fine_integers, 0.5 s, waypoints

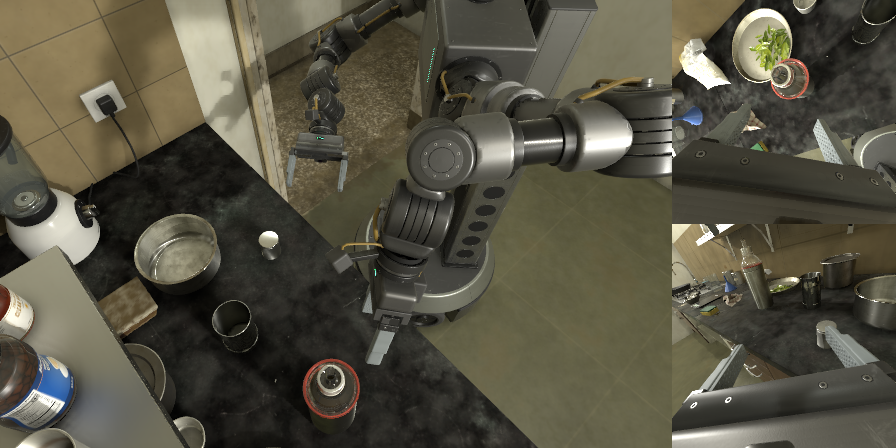R 384 280 135, 7 97 -24, 100 -7 0, 110. L 254 697 324, 20 39 -90, 6 -92 -39, 89. Camera 288 935 967, 4 -55 -84, -100 -6 -1
38443,27971,13493,-14410,-13471,-11298,10975,25368,69747,32365,-27200,-249,-2956,8857

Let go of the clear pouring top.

38478,28021,13469,-14425,-13471,-11297,10975,24442,68886,32776,-26587,-1489,-3624,8857
